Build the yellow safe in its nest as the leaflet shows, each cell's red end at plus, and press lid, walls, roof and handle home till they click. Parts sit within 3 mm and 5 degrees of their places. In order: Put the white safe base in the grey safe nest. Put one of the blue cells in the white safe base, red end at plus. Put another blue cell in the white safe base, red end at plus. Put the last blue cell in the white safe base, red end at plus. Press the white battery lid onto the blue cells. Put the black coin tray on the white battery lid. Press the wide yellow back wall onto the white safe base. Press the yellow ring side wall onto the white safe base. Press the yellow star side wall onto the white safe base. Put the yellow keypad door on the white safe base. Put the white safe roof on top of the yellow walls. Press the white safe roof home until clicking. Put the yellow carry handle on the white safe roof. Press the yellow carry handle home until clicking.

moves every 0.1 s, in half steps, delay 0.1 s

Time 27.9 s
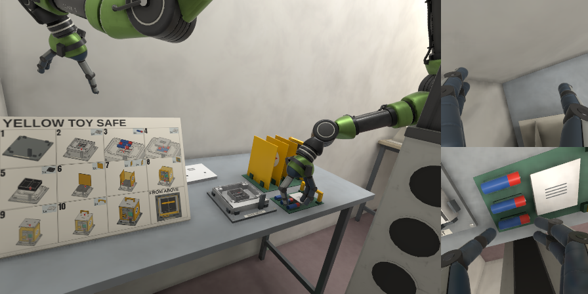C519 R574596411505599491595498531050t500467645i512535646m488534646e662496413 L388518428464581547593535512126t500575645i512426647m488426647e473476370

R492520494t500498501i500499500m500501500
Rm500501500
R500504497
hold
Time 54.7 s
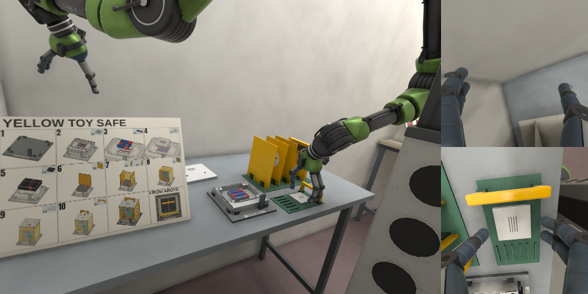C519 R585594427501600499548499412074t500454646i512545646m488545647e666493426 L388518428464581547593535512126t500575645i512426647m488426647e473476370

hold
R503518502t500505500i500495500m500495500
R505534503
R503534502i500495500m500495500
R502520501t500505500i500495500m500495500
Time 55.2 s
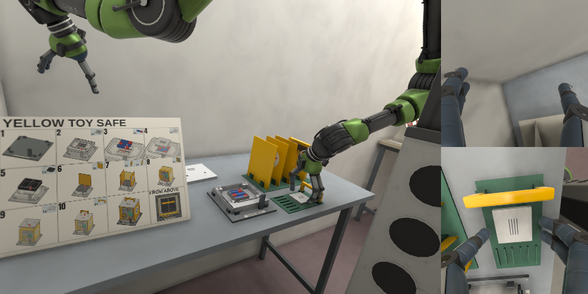C519 R585597427501600499548499412069t500457646i512542646m488542647e665494426 L388518428464581547593535512126t500575645i512426647m488426647e473476370

Rt500505500i500495500m500495500
Rt500505500i500495500m500495500
Rt500505500i500495500m500495500
Rt500505500i500495500m500495500
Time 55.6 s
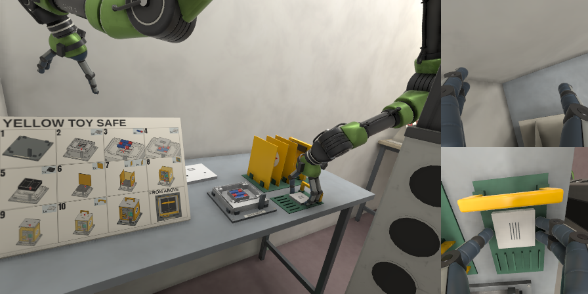C519 R585599428500600500548500412059t500461646i512537646m488537647e664494425 L388518428464581547593535512126t500575645i512426647m488426647e473476370

Rt500505500i500495500m500495500
Rt500501500i500499500m500499500
Rt500505500i500498500m500498500
Rt500509499i500495499m500495499
Rt500513498i500492499m500492499
hold
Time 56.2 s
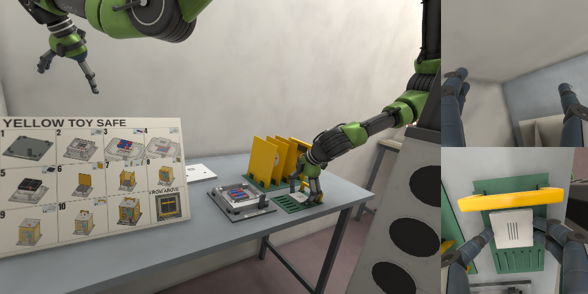C519 R585599428500600500548500412055t500462645i512534646m488534647e664494425 L388518428464581547593535512126t500575645i512426647m488426647e473476370

Rt500512498i500491499m500491499
hold
R501490496498498499500
R495468494500494500500
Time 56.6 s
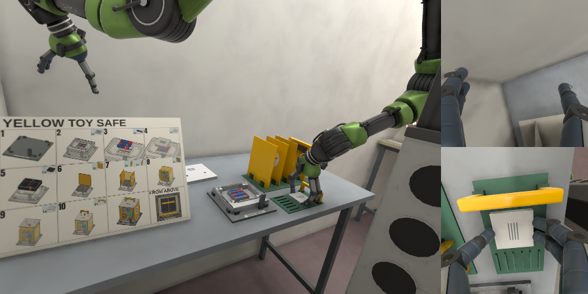C519 R585599427500600499548499412053t500463645i512533646m488533647e664494425 L388518428464581547593535512126t500575645i512426647m488426647e473476370

R465446487503486500500
R421434473508474499500
R377438469514470498500
R348450473516476499500
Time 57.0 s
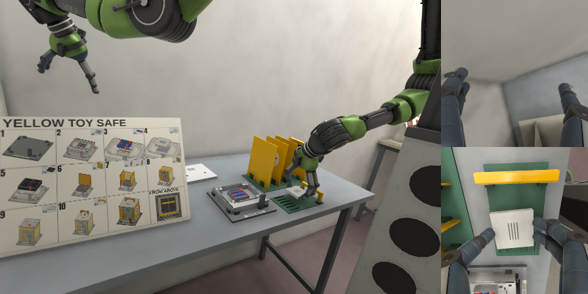C519 R578591425501600502556501417053t500463645i512534647m488534647e663494426 L388518428464581547593535512126t500575645i512426647m488426647e473476370

R333462482513492499500
R328470490507508500500
R329480489499518502500
R338496483488526504500
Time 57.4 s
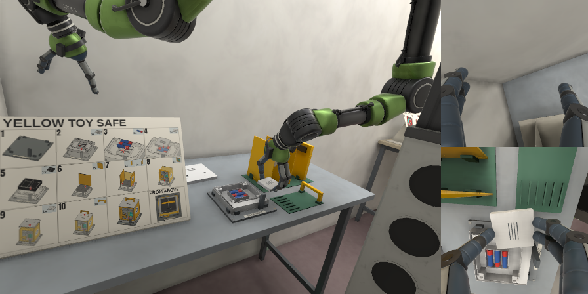C519 R550584422501600508560506420053t500463645i512534647m488534647e643502423 L388518428464581547593535512126t500575645i512426647m488426647e473476370

R367516479483524503500
R412536482485518504500
R455540490492510501500
R485528494496504502500
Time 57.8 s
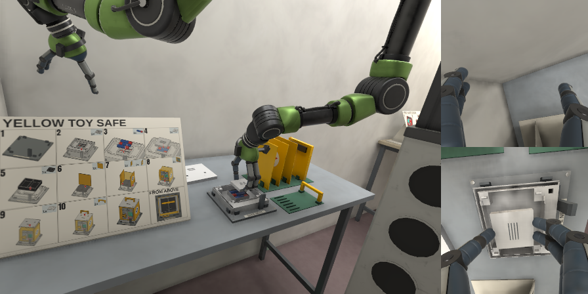C519 R529588419501600500549500413053t500463645i512534647m488534647e620504417 L388518428464581547593535512126t500575645i512426647m488426647e473476370

hold
hold
hold
hold
